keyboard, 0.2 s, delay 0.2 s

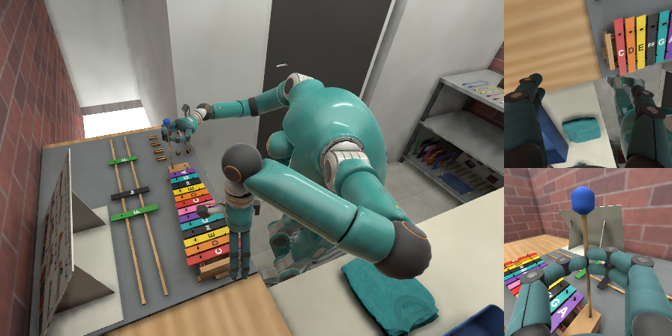R -251 627 866, -44 -1 -90, -90 0 44, 0, tips 0 -10 129, 12 7 131, -12 7 131. L 8 566 399, 0 100 0, -12 0 99, 126, tips 0 75 145, 12 -74 147, -12 -74 147. Base. Camera 1646, 5 65 76, 100 -8 0

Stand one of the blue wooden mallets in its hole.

R> f4
